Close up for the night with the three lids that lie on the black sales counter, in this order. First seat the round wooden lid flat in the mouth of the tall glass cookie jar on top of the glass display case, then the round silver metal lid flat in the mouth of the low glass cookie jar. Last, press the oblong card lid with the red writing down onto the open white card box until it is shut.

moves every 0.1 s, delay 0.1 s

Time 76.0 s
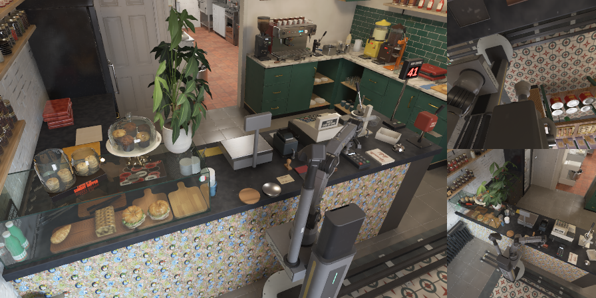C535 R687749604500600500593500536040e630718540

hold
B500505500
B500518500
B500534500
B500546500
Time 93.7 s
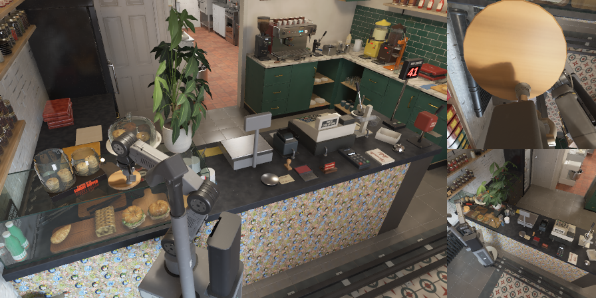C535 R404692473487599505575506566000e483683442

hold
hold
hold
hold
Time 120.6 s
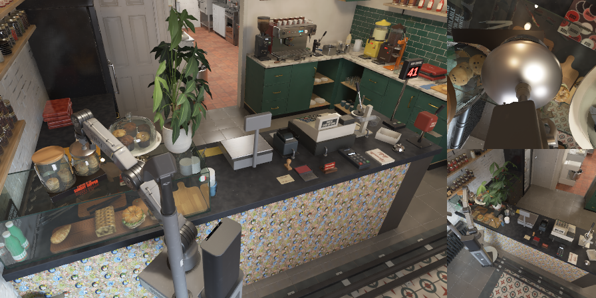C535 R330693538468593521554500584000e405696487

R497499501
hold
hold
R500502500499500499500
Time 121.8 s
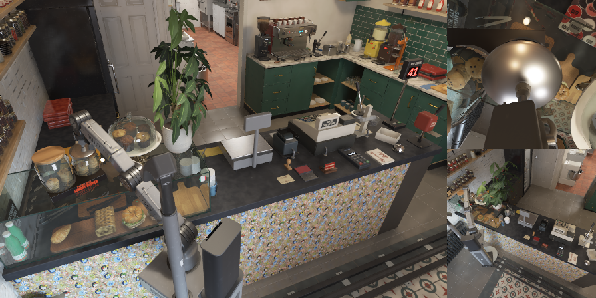C535 R330697538473595518554500584000e405697487

R498506502
R496508502
R495511503
R494513504
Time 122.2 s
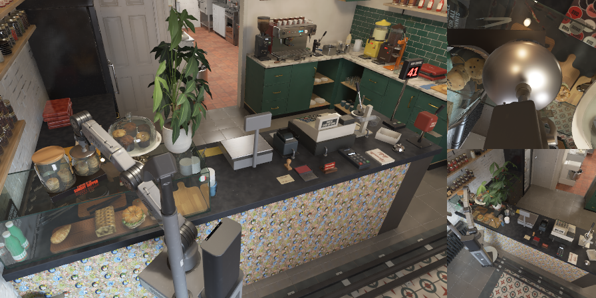C535 R330697538472594518554500584000e406695486

R494515504
R494515504
R494515504
hold
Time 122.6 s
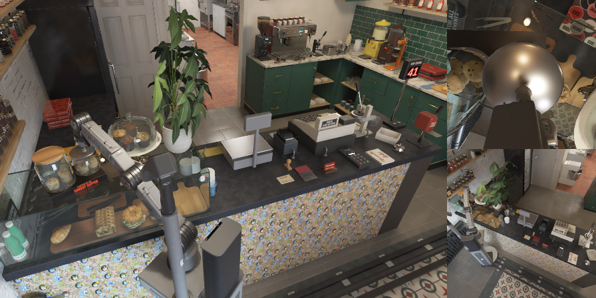C535 R329700539472594518554500584000e405696487

hold
R495514503501500501530
hold
hold
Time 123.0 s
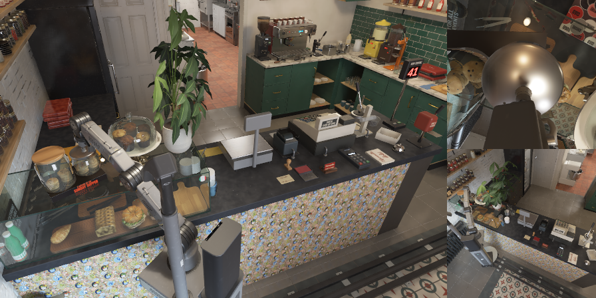C535 R329700539472594518554500584000e404697487

hold
hold
hold
hold
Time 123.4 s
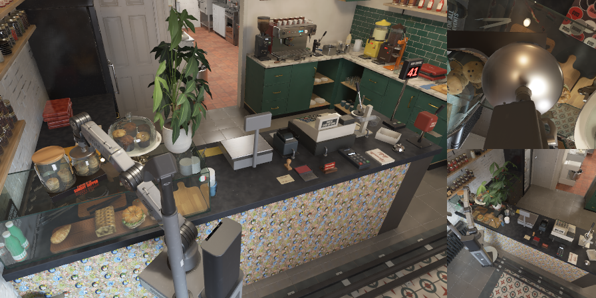C535 R329700539472594518554500584040e405697487

hold
R496513503
R499506501
R503499498
R508492496
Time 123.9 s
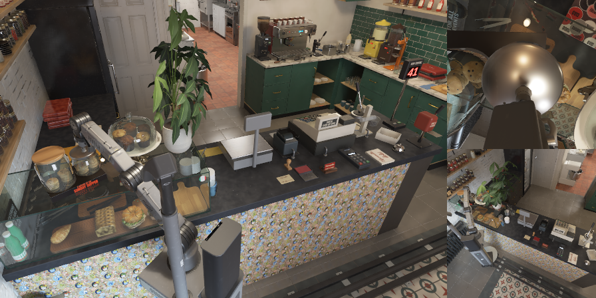C535 R329700539472594518554500584040e405696487

R514486493
R523485491
R532485488
R541485483
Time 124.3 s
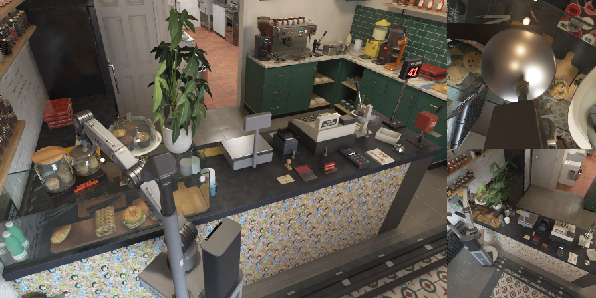C535 R335695536472594518554500584040e412690482

R545488479
R546493475499499498500
R545496472498498496500
R543499470497497495500
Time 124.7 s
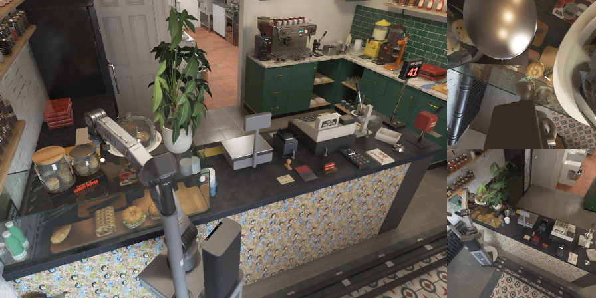C535 R357689525472594518553500585040e437677468

R543501469497496494500
R543502469497496493500
R542503468496496493500
R542503468496496493500
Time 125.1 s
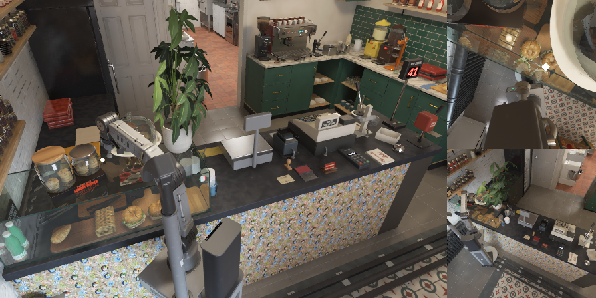C535 R376690512480597513549499587040e455675459

R542503468497496494500
R542503468497497494500e538505488
R541502469497497493500e536507490
R538502472497497494500
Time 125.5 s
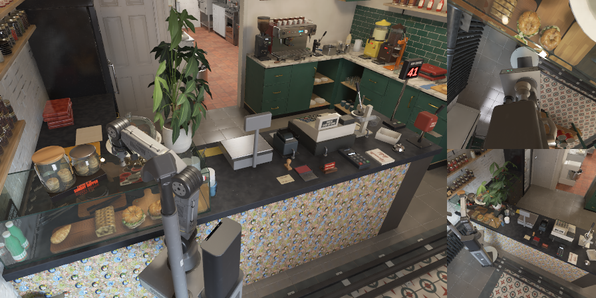C535 R394691498488599507544499590040e471677453

R533502474497497495500
R526502480497497496500
R517501487498498497500
R508500493
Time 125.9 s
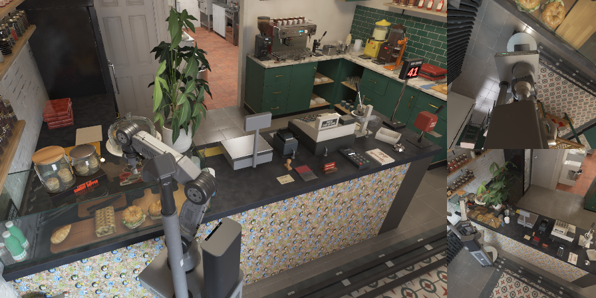C535 R407692488494600504540499592040e480680450

R503500498
hold
hold
hold
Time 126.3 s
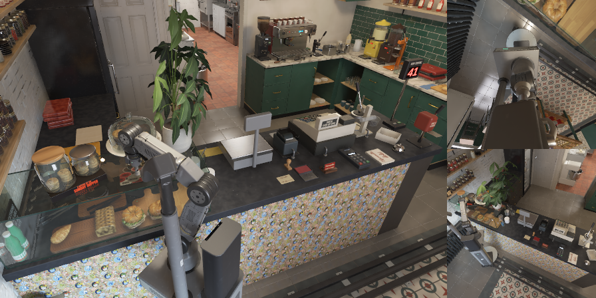C535 R409692486495600503539499592040e482680450

B498497499
B495493498
B491488496
R501500500 B488483495
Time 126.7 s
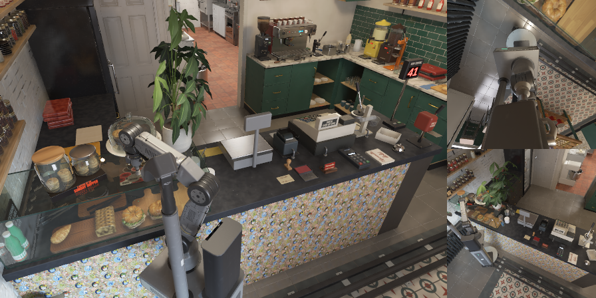C535 R410692487495600503540499592040e483680450

B485478493
B482474492
B479469491
B477465489
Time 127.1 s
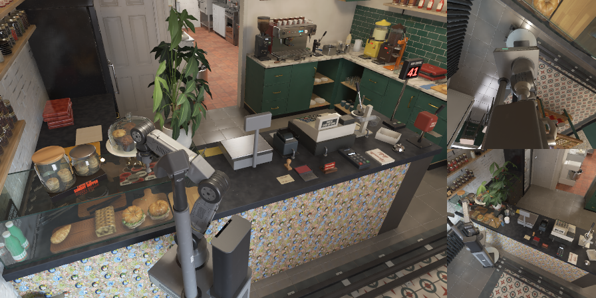C535 R424692493495600503542499591040e497680455

B474461488
B472457487
B470452486
B469449485
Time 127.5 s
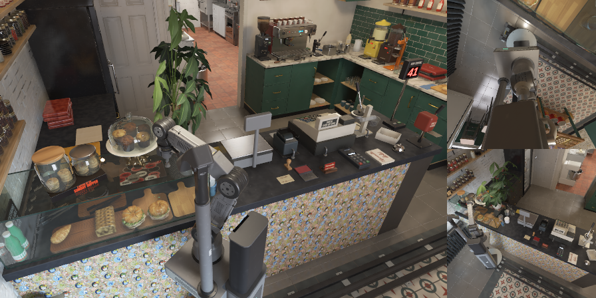C535 R445692503495600503545499589040e518680463

B468446484
B467444483
B466441482
B466439482
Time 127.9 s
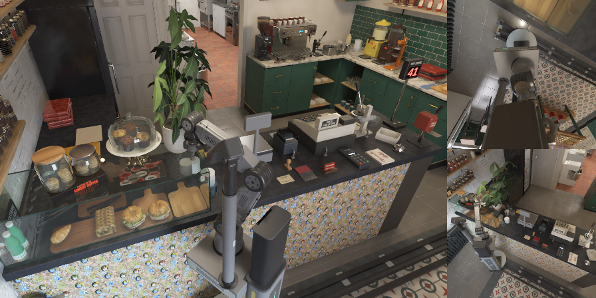C535 R473692516495600503550499587040e545680472

B466437482
B467436482
B468435482
B469435482
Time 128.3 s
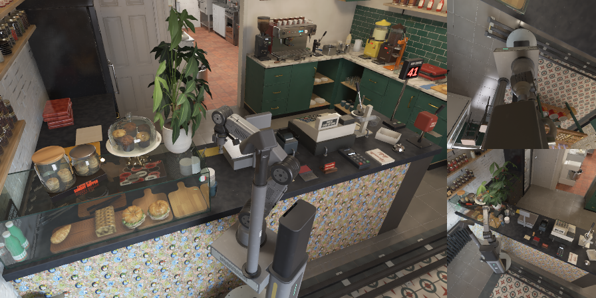C535 R506692530496600504554499584040e575680482

B469435482
B471435482
B473437482
B474439483
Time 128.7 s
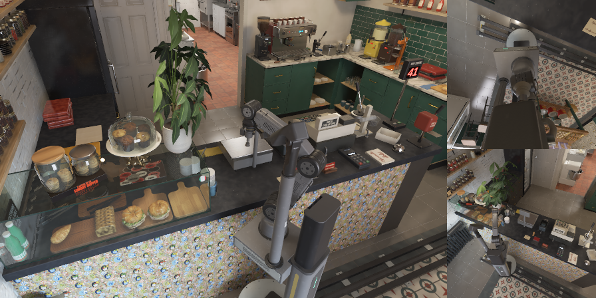C535 R534692542496600504558499581040e597680490

B477441484
B479443485
B480447486
B482451486
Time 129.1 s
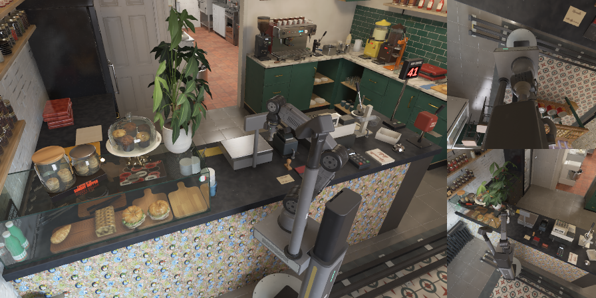C535 R566692556496600504563499578040e629680502

B484454487
B486458489
B488463491
B490469492
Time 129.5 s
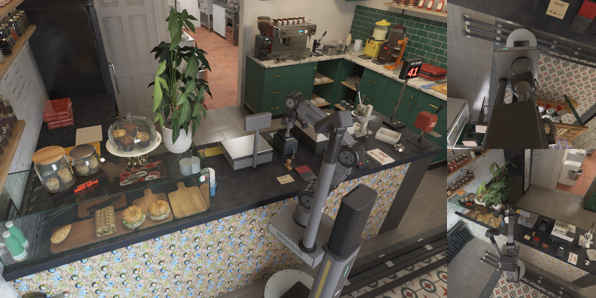C535 R585692564496600504565499576040e643680507

B492474493
B494479494
B496484495
B497490497
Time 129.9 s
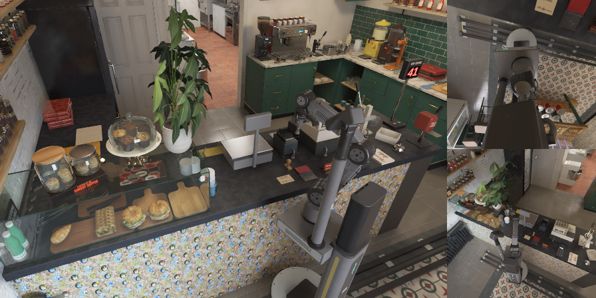C535 R599692570496600504567499574040e656680512

hold
B499497499
B498493498
B496486497
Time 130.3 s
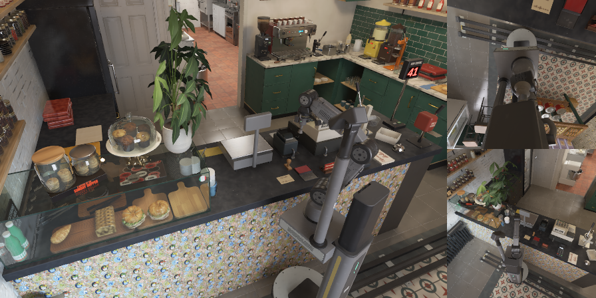C535 R601692570496600504567499574040e658680512

B495480495
B493474493
B491469491
B490464490
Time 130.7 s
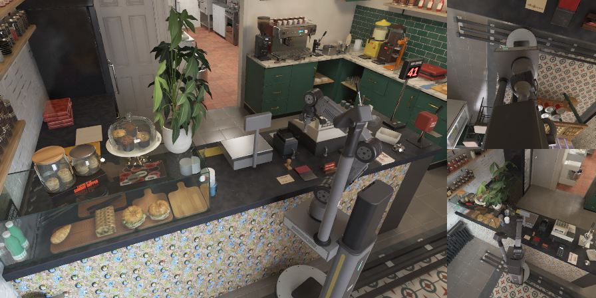C535 R611692575497600504569499573040e669680516

B490459489
B489454488
B487449487
B487445485
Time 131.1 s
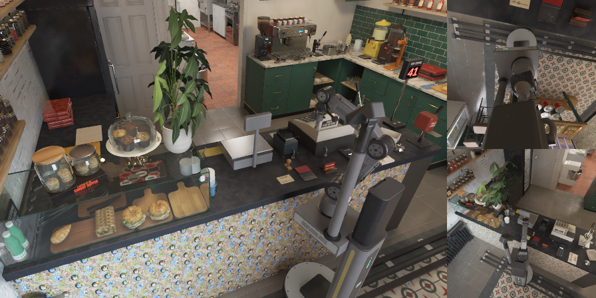C535 R628692582497600504571499571040e682680521

B487442484
B487439483
B488435483
B488433483
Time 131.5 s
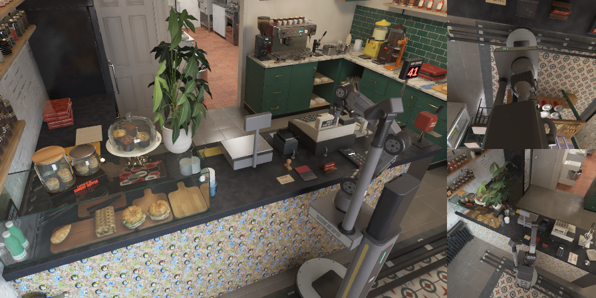C535 R659692595497600505575499566040e713680532

B488431482
B489429481
B490428481
B491428481
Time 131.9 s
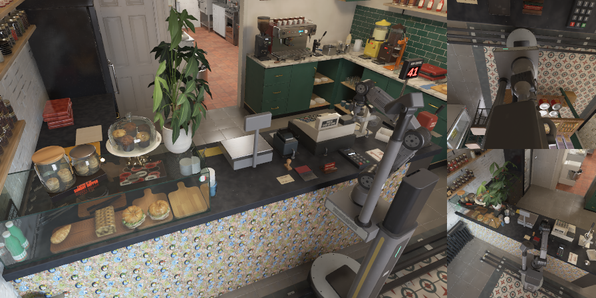C535 R692692608497600505578499562040e742680542

B492428481
B494429482
B495431482
B495433482
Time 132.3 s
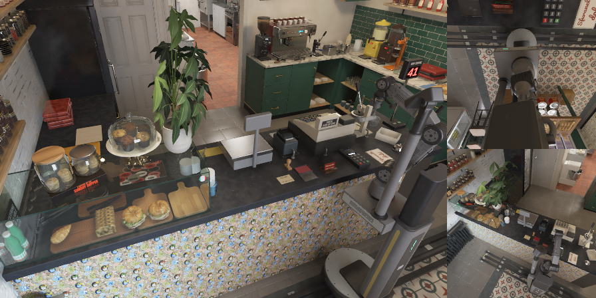C535 R721692619497600505581499558040e764680550

B496435483
B498437484
B499441484
B499444485
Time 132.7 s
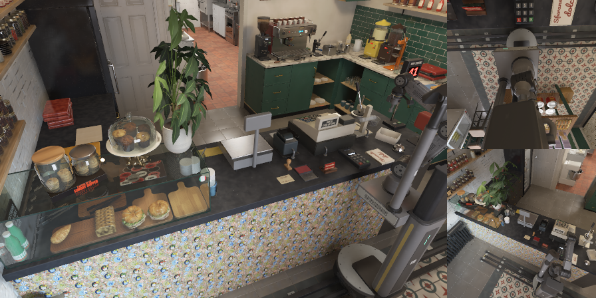C535 R755692633497600505585499553040e796680562

B500449487
B500453488
B501459489
B502464490
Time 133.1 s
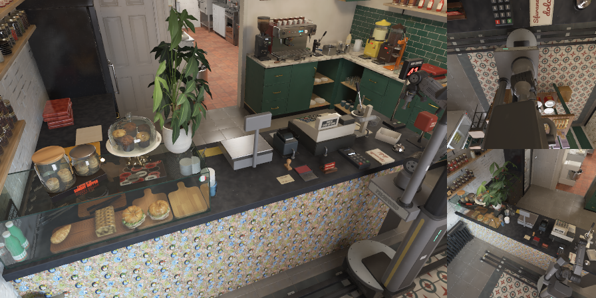C535 R778692641498600505587499550040e816680569

B501469492
B500475494
B501481495
B501487496
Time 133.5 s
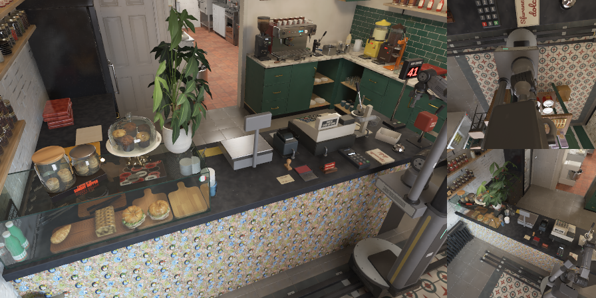C535 R791692646498600505588499548040e825680572

B500493498
hold
hold
hold
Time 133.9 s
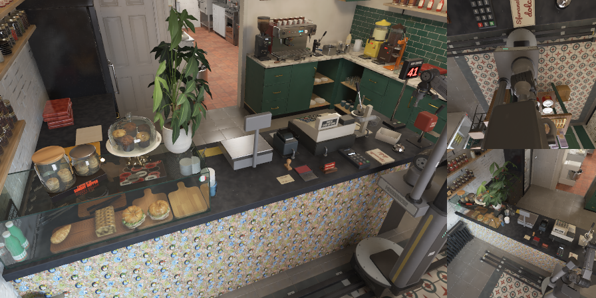C535 R794692647498600505588499547040e828680573

hold
R500508502
R500517505500501500500
R500526507499502500500
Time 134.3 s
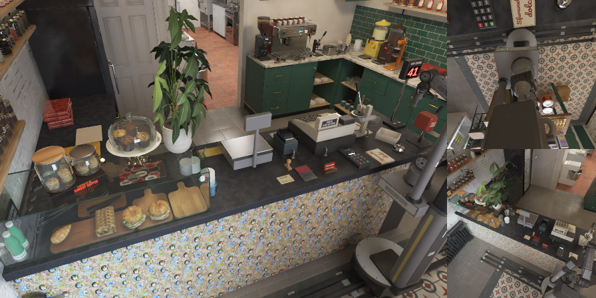C535 R794694648498600505588499547040e828681573

R500534509499502500500
R500543511499502500500
R500547512499502500500
R500549512499503499500
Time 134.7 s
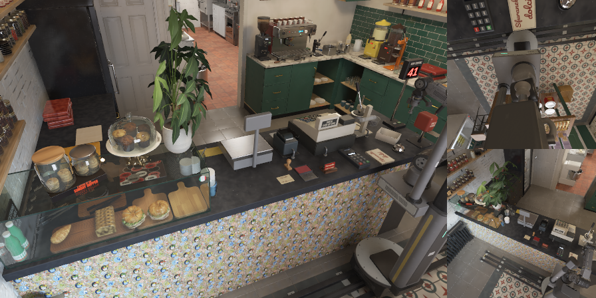C535 R794708652498600504589500545040e828681572

R500549513500503499500
R500549513500503500500
R500549512499503500500
R500549512499503500500
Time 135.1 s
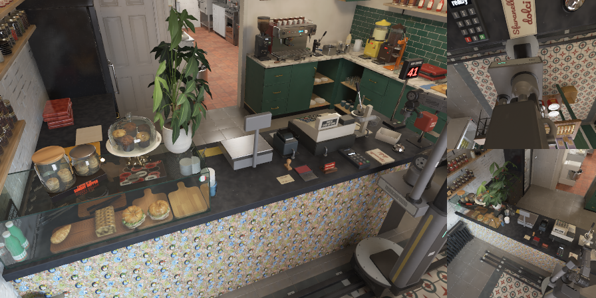C535 R794733658499600502592500540040e825679576

R499549513499502500500
R499549512500502500500
R499549512500502500500
R499549512500502500500
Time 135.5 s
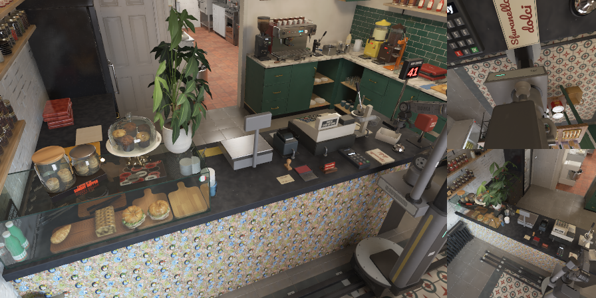C535 R794752663499600501593500537040e821677583

R499548512
R499544510500501500500
R499538508500501499500
R499529507500501500500
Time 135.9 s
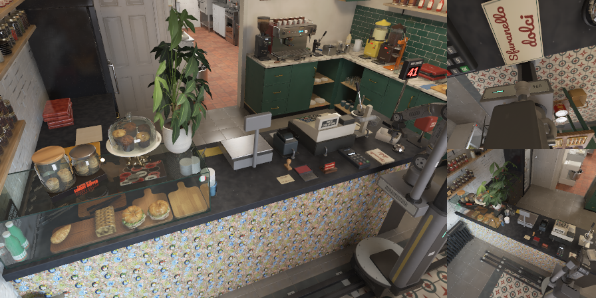C535 R793775668500600500594500535040e812675601

R499520505500501500500
R500510502
hold
hold
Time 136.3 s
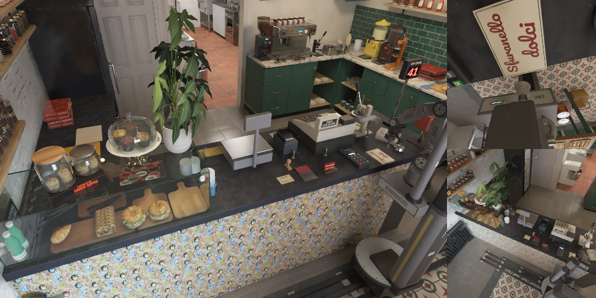C535 R793782670500600500594500534040e809675606

hold
R498507502500500500460
R497516505
R496525509
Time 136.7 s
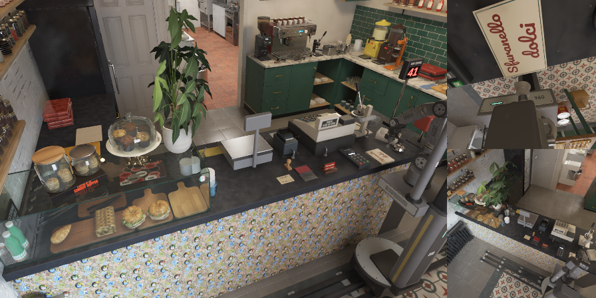C535 R792784671500600500594500534040e807676610

R496532511
R496535511
R496533510
R497526507
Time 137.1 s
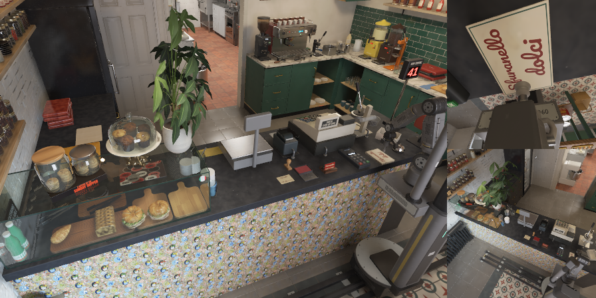C535 R791798675500600500594500534000e799680625

R499520504
R499515502
R499512501
R500507500
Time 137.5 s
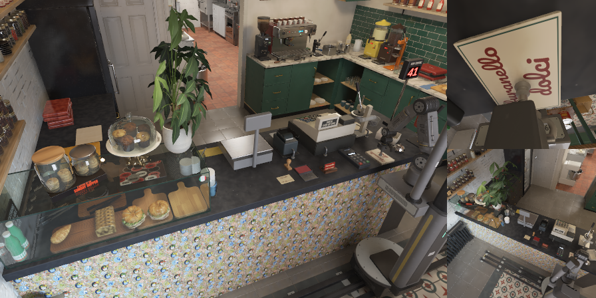C535 R790806677500600500594500534000e797683631

hold
hold
R500496500
R501488500
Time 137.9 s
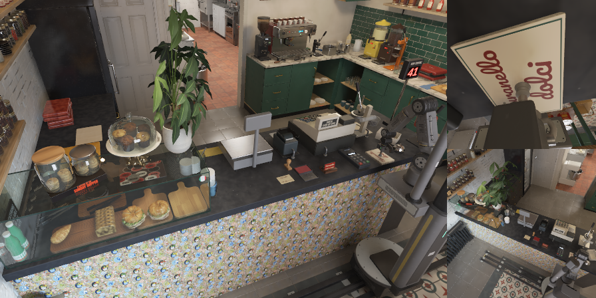C535 R790807677500600500594500534000e797683631

R501478500
R501471501
R504465507
R509463514
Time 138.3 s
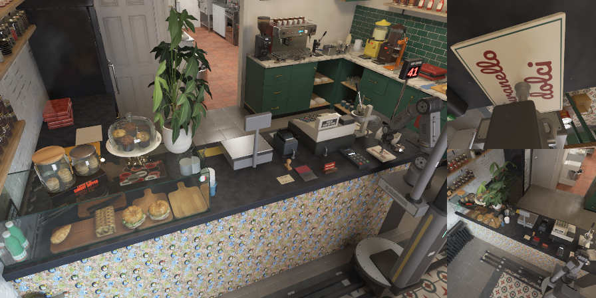C535 R790797677500600500594500534000e801679622

R513470519
R515478521
R513487519
R510493514
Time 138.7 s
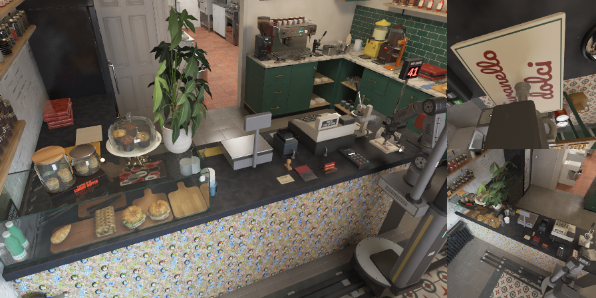C535 R795786685500600500594500534000e803678620

R505497508
hold
hold
R500500500
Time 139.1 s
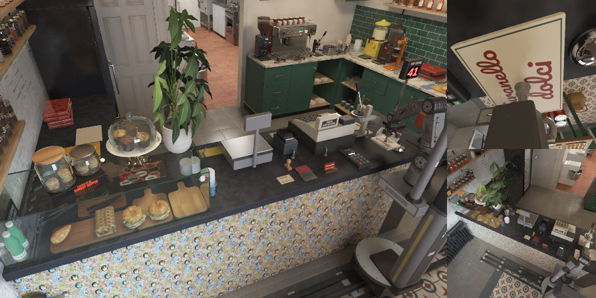C535 R798784688500600500594500534000e804679621

R501500501500499500500
R505500507500497500500
R510500514501494500500
R518501524502490499500
R524501532503487499500
